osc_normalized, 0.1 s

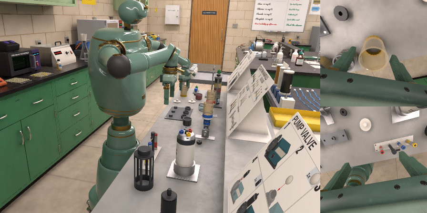R 360 -258 277, 0 0 -100, 0 -100 0, 110. L 282 702 70, 0 0 -100, -49 -87 0, 78. Base. Camera 601 -1402 645, -23 92 -33, 97 25 3

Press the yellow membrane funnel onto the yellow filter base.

[0.000, 0.000, 0.000, 0.000, 0.000, 0.000, -1.00, 0.002, 0.001, 0.002, 0.000, 0.000, 0.000, 0.31, 0.000, 0.000, 0.000]
